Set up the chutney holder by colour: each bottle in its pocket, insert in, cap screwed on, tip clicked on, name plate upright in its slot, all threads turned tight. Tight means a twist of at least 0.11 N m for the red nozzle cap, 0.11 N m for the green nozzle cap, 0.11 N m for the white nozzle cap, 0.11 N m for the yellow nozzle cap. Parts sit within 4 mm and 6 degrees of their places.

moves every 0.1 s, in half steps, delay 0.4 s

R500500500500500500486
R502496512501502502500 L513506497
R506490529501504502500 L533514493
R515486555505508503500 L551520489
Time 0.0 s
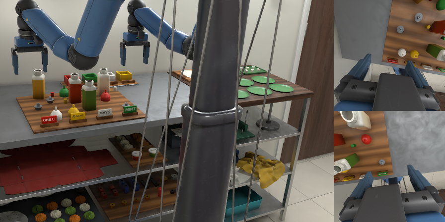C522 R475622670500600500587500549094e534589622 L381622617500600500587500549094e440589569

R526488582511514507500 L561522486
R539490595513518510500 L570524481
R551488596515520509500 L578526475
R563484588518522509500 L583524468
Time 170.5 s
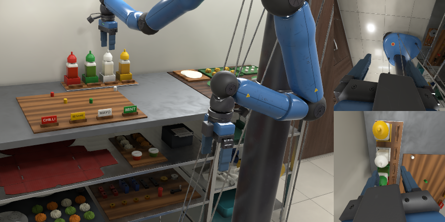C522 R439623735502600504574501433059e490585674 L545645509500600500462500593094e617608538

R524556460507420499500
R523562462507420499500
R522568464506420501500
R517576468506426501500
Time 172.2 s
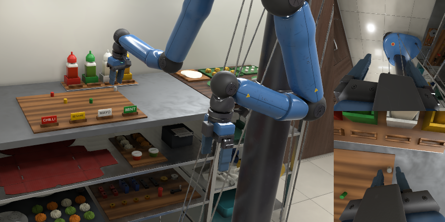C522 R451659712488599512572500569035e513610647 L545645509500600500462500593094e617608538

R502522499
R500516500
R500508500
hold
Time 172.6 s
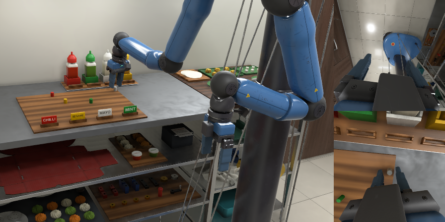C522 R451665712488599512572500569035e513611647 L545645509500600500462500593094e617608538

hold
R500500500501498502466
hold
R502500499500500500500
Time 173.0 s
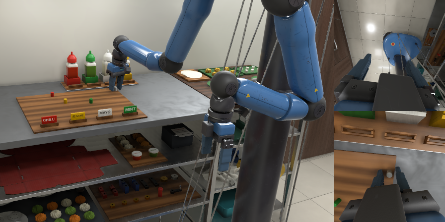C522 R451667712488599512572500569035e513611647 L545645509500600500462500593094e617608538

hold
R500498500
hold
hold
R500500500
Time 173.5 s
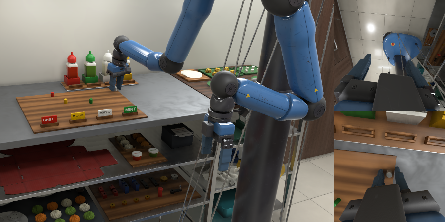C522 R451667712488598513572500570016e513611647 L545645509500600500462500593094e617608538

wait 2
R500480500
R498456504
R493428511500502500500
R490406519500504500500
R485394528500504500500
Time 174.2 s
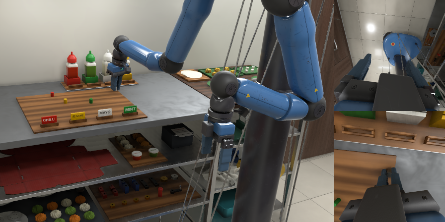C522 R451667712488598512572500570014e513611647 L545645509500600500462500593094e617608538

R481392537499504498500
R479394543499504498500
R477398550500504500500
R473406561500506500500
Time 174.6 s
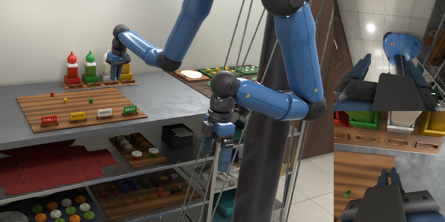C522 R449649715488598513573500568014e509608652 L545645508500600500462500593094e617608538

R472416570
R471442575500504500500
R473474577
R480508563503502500500
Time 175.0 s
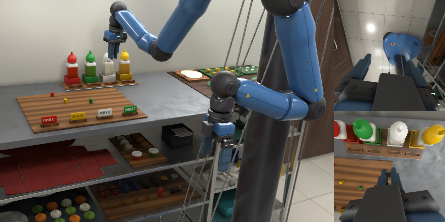C522 R444626725488598513575500566014e499597665 L545645509500600500462500593094e617608538

R487534547
R493542524501502502500
R498534507
R500522500
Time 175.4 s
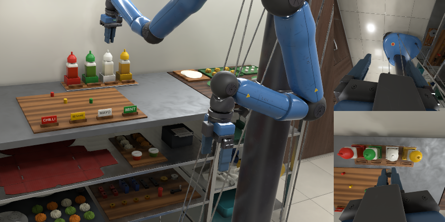C522 R438616741489599513577500564014e492584676 L545645509500600500462500593094e617608538

hold
hold
hold
R501506502
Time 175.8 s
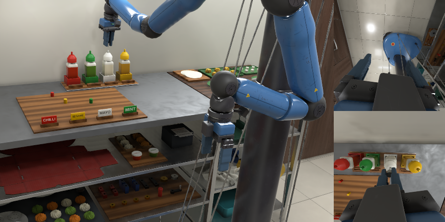C522 R436624746489598514578500563014e492583677 L545645509500600500462500593094e617608538

R501512502
R501514502
R501514502
R502512499
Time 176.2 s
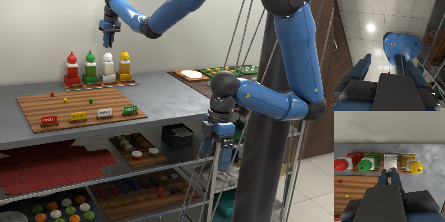C522 R436625746489598514578500563014e492583677 L545645509500600500462500593094e617608538

R502510499
hold
hold
hold
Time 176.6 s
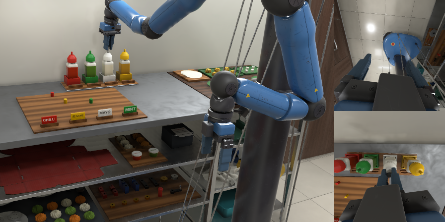C522 R437628746489598514578500563014e493584677 L545645509500600500462500593094e617608538

R500514500
R500524500
R500528500
R502532499
R500532500
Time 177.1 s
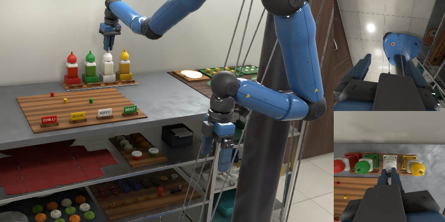C522 R437628746488598514578500563014e493584677 L545645508500600500462500593094e617608538

R500532500
hold
R502534499
hold
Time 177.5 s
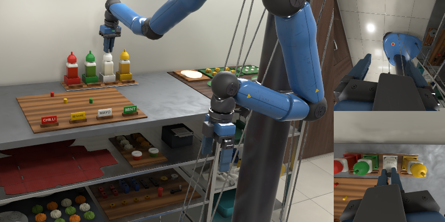C522 R437630746488598515578500563014e493584677 L546645508500600500462500593094e617607538

hold
R502520499
R500508500
R500500500
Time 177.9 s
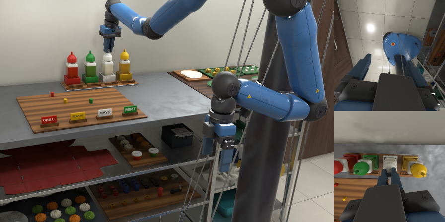C522 R437630746487598515578500563014e493584677 L546645508500600500462500593094e617607538

R500494497
R500492497
hold
hold
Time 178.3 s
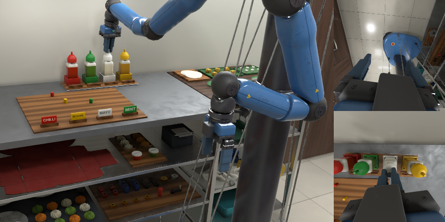C522 R436630746488598515578500563014e493584677 L545645508500600500462500593094e617608538

R502496499
hold
hold
R500502500
